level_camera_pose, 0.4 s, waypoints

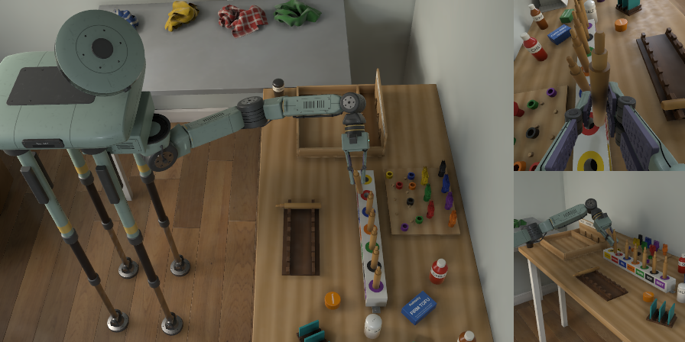R 219 1537 1215, 2 63 -78, -98 17 12, 19. Base. Camera 1680, -5 77 63, 100 7 0
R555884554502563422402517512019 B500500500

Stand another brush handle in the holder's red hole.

R563883556508549413400501492011
